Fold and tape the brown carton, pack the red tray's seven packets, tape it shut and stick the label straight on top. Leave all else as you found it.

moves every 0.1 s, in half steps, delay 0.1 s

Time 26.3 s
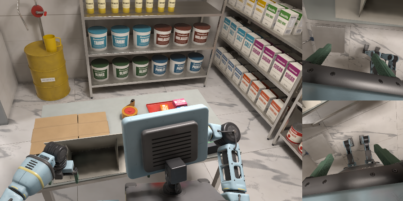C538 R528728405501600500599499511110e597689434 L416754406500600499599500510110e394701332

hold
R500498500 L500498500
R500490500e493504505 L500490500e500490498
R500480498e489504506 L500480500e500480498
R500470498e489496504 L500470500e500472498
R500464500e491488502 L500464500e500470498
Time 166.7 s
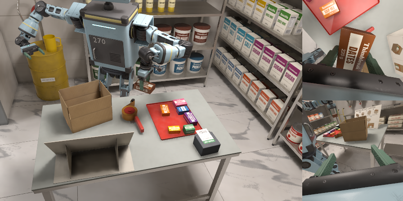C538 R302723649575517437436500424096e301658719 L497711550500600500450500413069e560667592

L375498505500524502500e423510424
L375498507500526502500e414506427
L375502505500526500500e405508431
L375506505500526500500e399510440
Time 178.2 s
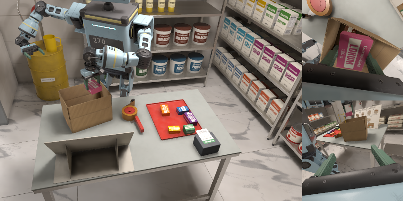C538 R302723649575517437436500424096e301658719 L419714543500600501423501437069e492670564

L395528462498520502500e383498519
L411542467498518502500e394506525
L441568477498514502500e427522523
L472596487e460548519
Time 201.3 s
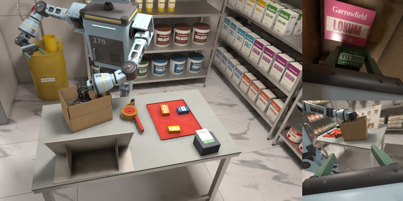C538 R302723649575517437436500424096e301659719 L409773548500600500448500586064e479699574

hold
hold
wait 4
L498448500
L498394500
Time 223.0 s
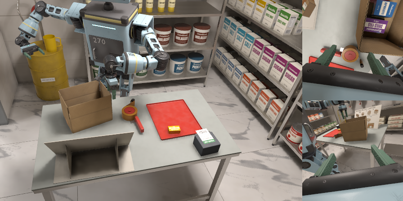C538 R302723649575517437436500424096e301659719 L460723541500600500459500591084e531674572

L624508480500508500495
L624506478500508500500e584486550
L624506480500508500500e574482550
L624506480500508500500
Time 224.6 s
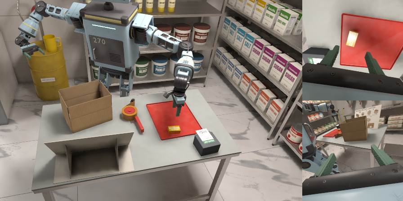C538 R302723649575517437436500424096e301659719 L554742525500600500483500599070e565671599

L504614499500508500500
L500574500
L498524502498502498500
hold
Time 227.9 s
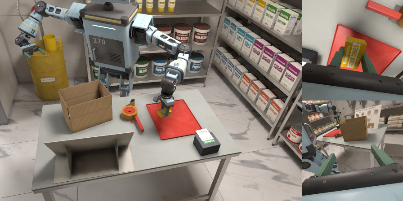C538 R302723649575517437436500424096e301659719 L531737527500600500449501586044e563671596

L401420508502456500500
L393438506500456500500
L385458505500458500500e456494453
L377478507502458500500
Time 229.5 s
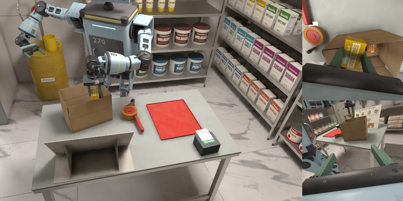C538 R302723649575517437436500424096e301659719 L423719534500600501404500474044e490672564

L380512508498462502500e380496522
L412540504498470502500e408512523
L445572502498482502500e439530523
L476604500500492500500e468548518
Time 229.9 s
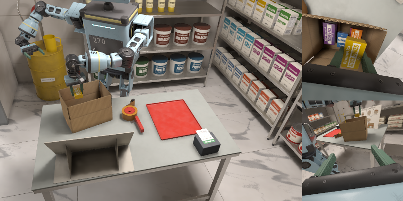C538 R302723649575517437436500424096e301659719 L400725536500600500413500450044e469675569

L494616497e485554517
L505622497e490558519
L503610496498500502500e486550522
L502586498
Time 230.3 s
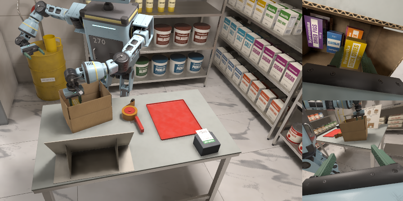C538 R302723649575517437436500424096e301659719 L398750536500600500414500448044e464686574

L502558500
L502530498
L502510500500500500514
hold
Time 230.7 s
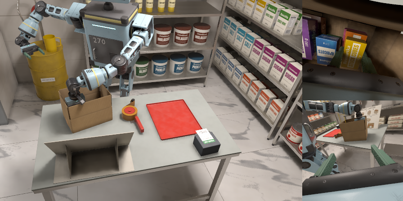C538 R302723649575517437436500424096e301659719 L398761535500600500415500448044e463690576

hold
hold
hold
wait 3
R534498462504494509490 L498452500
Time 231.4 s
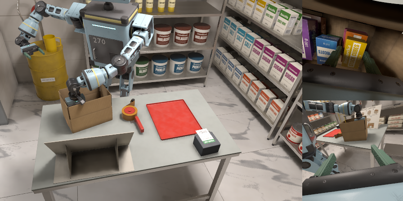C538 R302723649575517437436500424096e301659719 L399761536500600500415500448058e463690576

R569496425509490518480 L498402500
R584492410510488522500 L500380498
R582494412510488524488 L502386500e516444479
R580494411510488524500 L501390506502502500500e516442481
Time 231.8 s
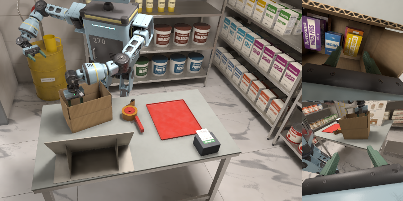C538 R316722634577531444442497419069e300658717 L399741536500600499415499448058e468680571

R578494411510488522491 L503400515502508500511
R580494411510488522500 L513424539500518498500
R580494411510488522492 L522450565500530498524
R580492411510488522500 L530474589500542500500
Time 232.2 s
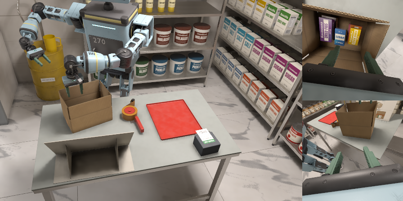C538 R333722614575547454451494413050e296662706 L400722542500600499410500457076e475673567

R579492413510488520494 L536488602502550500514e559508487
R577494413510488520500 L539494609502552498500e550506491
R577492413510486520494e495528377 L537494609502552498513
R577492413510486520500 L536494611502552498500
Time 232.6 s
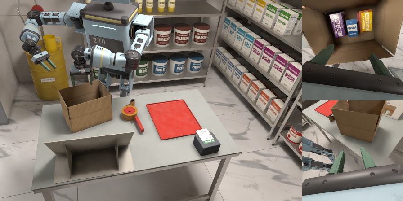C538 R350720595571562466461494408036e293670683 L408718564500600499400500492103e486675565

R577494413510486520495 L536496602502548498500e525484497
R579494413510486520500 L520496565502530500500e515472497
R577492413510486520494 L508500524502512500500
R577496413510486520500
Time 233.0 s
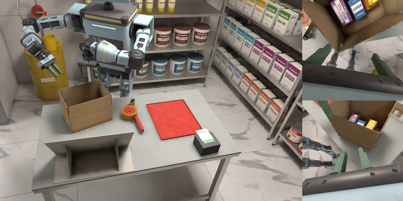C538 R367719576564574479473497404025e300671652 L415717581500600499402500519109e489672564

R572492418509486518500 L498500500
R546494450506492511500
hold
R498500502
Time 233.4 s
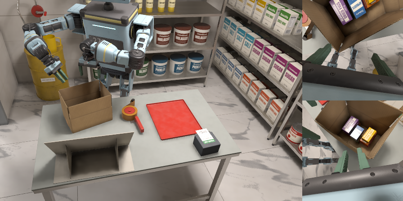C538 R379718562556582489481501402025e309670634 L415717581500600500402500520109e489672564

hold
R500500500
hold
hold
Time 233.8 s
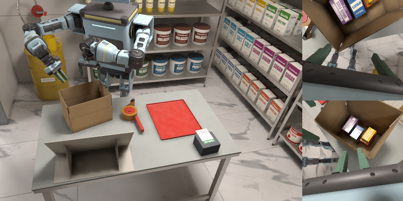C538 R379718562557582489480500402025e309670634 L414717581500600500402500520109e489672564

L500500498
hold
hold
hold
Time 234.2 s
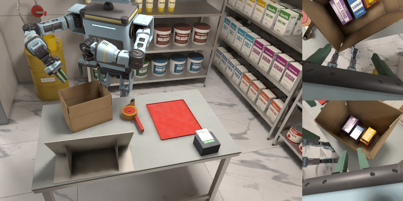C538 R379718562557582489480500402025e309670635 L414717581500600500402500520109e489672564

B500499502
B501495509
B502490518
B504485528
B505481536
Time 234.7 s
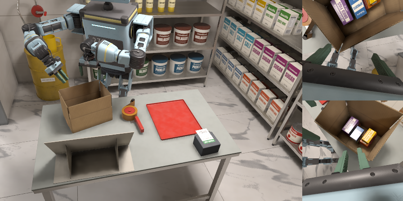C538 R380718560557582491484500401025e307670628 L415717580500600500401500516109e491672567

B506477544
B508473551
B509469558
B509467562
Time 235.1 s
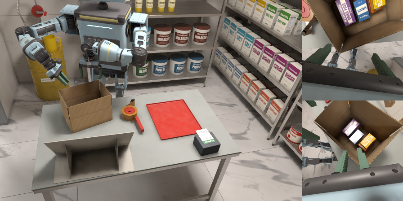C538 R385717553558582499498500400025e303670609 L417717578500600500400500502109e493672576

B510465566
B511465568
B511464569
B511464569
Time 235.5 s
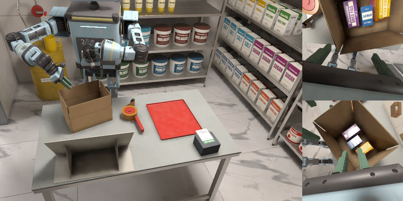C538 R393718544557582511518500402025e301670582 L419717575500600500402500482109e495672589

B510465568
B510467564
B509468560
B508471554
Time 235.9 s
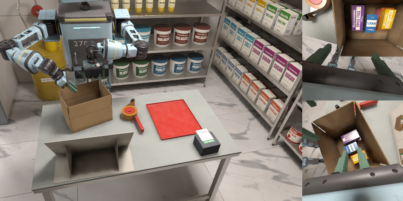C538 R403718537553582522538500407025e305670557 L422717573500600500407500463109e494672601

B507475548
B506479540
B504483532
B503488523
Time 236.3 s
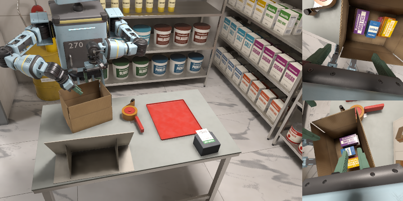C538 R410718534550582529550500413025e310670541 L425717571500600500413500451109e492672609

B502493513
hold
hold
hold
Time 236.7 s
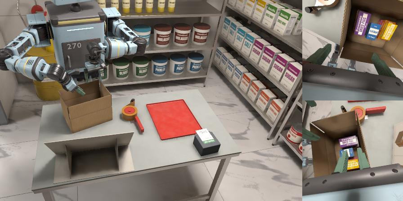C538 R412718533549582531553500415025e312670538 L425717571500600500415500448109e491672610

hold
hold
R525526521 L485532514
R550552540500502500500 L474564528
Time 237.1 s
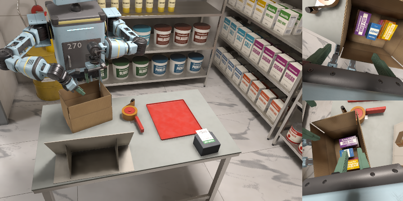C538 R413718533549582530552500415025e313670538 L425718571500600500415500448109e491673610

R554566537 L476572532
R544558512 L481560527
R533540488 L478538530
R524516470 L477516534
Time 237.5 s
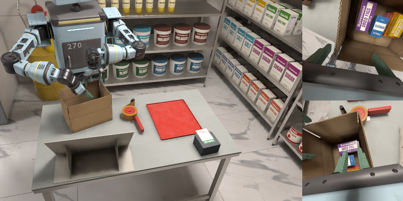C538 R423731539549582530552500415025e322677538 L420732578500600500415500448109e489681611

R521502465 L480504533
R511500474 L485504528
R474486497 L500502500
R432468518 L518500469
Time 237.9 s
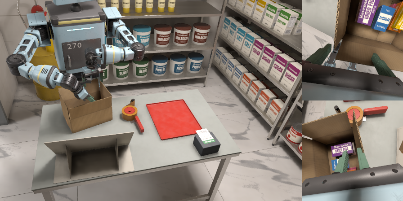C538 R426732533549582531553501415025e324677538 L417733583500600499415499447109e489683611

R405462509501502496500 L527498454
R396468491503500493500 L530498451e506484499
R398474481506500491500 L531500455
R398476479508500489500 L528500458
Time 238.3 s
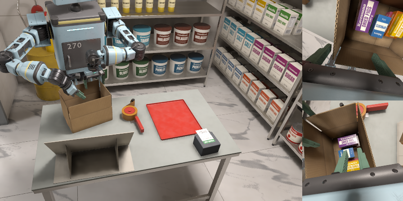C538 R406725534552579531552499414025e302674541 L422733574500600500415500448109e490680611

R399482485511498484500 L525502462
R398494491515498476500 L523502466
R401506494518500471500 L512502480
R411516496520500469500 L503500493
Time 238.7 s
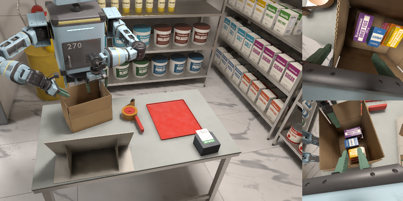C538 R384722531563568538552500414025e282676551 L427733566499600500415500448109e490680611

R442542507523498466500
R476564518521498465500 L498500498
R519550528514500478500 L478504486
R550522536503500494500e518514491 L458506474
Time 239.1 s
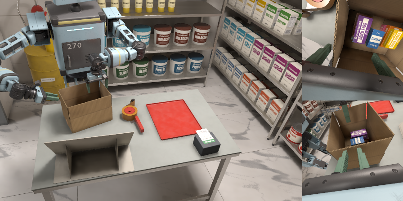C538 R374732533577544547552500414025e278684556 L427733565500600500415500448109e488680609

R562514538492500511500 L449512470
R560524538485500524500 L449520470
R551540532485500526500 L454530475
R540554524488500522500 L461536479
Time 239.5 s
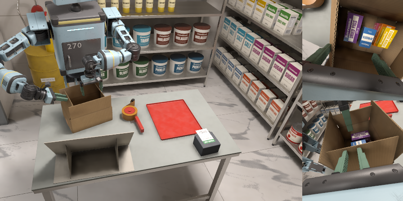C538 R387736541572554544552500415025e284683552 L417737559500600500415501448110e478682604

R518568512492502513500 L465546481
R498572500 L467550482
R491550494 L478534488500500500500
R493526495499500504500
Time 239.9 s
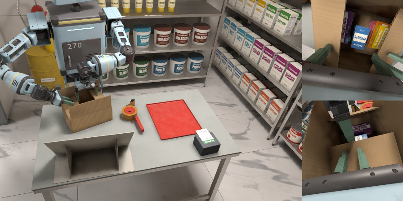C538 R390747543568560541552500414025e287687551 L411746555502600501415502448107e470686601

hold
R498518500497500504500 L491498496
L491496496
L493486497
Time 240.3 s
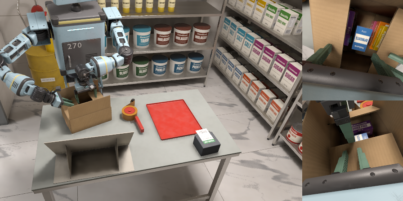C538 R390748543568560542552500415025e288688551 L410746555503600502415504448108e469686601

L500478500e518486503
L502484500
L502494500
hold
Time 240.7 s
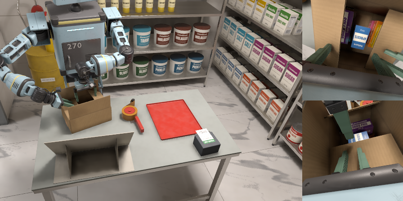C538 R390749543567561541552500415025e288688551 L410743555501600501415501448109e471684601

hold
hold
R498502498 L487520492500498502500
R493500495500500500508 L476538485
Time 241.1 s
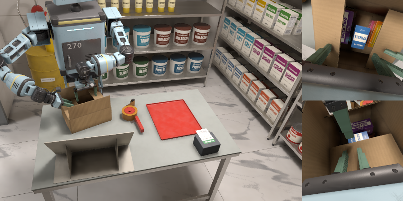C538 R390749543567561541552500415025e288688551 L409744555501600501415501447110e470685601

R468488476500500498500 L478546486500498502500
R442474452503498494510 L485544491
R436466437506498491500 L493530497
R450464432510498488500
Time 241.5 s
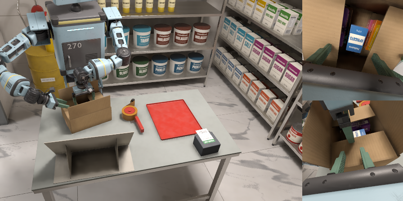C538 R380744535570558543553500415039e284686553 L407752553500600501415501447109e466689601

R484462424516498479500
R518462416522500471500
R534466419524500472500
R536468425521500473500
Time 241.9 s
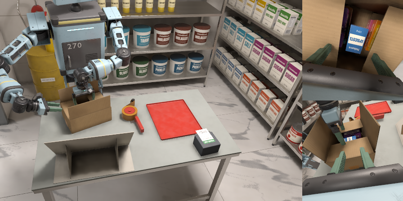C538 R381736517578537550553503415039e295691548 L407752553500600501415501447109e466689601

R545474443516500481500
R561482469508500489500
R568490496503500496497
R564496518
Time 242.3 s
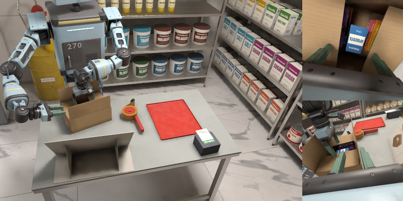C538 R393732510581525553554504416037e312694544 L407752553500600501415501447109e466689601

R545502523500502500463
R520502514
hold
hold
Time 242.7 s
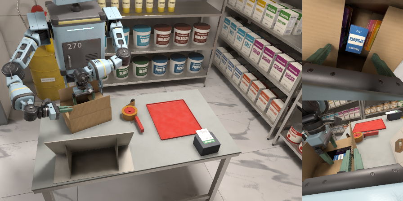C538 R399732513581526552553503415003e312695544 L407752553500600501415500447109e466689601

R500500500
hold
R494502509489500494500
R485504524465500479500
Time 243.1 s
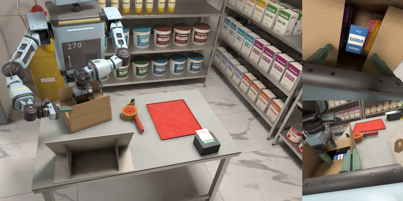C538 R399732514582526551553499415002e311695545 L407752553500600501415500447109e466689601

R477510534451500470500 L496504497498500500500
R475514538445502467500
R475520536443502465500e434516536
R477524534443500465500
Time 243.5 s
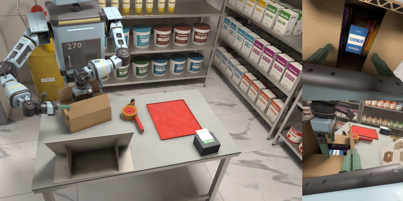C538 R394734521588523541547454425002e296698552 L406752553501600500415501447109e466689601

R480528533445500465500
R480534529445502465500
R483538525443502465500
R484542521443502465500
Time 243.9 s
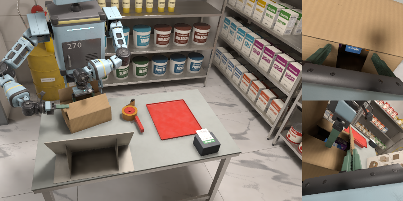C538 R390741527593514534530418452002e289705560 L406752553500600500415500447109e466689601

R487544516445502465500
R490546512445502465500
R492538509456502473500
R495520505478502488500
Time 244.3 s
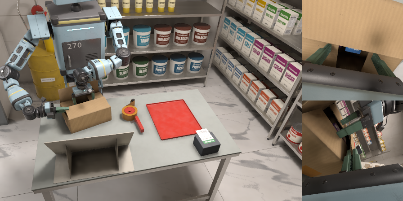C538 R388749530595504530508401487002e291715567 L406752553500600500415500447109e466689601

hold
hold
L498456502501502504500
L497408507500508510492
